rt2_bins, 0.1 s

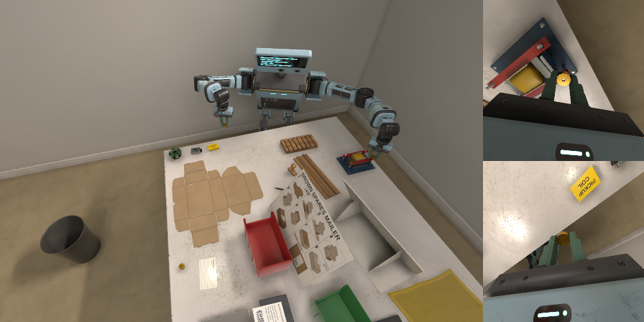R 501 -317 157, 1 1 -100, 0 -100 -1, 25. L 580 591 81, 0 0 -100, 38 92 0, 24. Base. Camera 1603 19 1107, -64 -14 -75, -18 98 -3

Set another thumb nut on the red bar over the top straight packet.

0 128 128 128 128 128 128 255 128 128 128 129 129 84 255 128 128 128
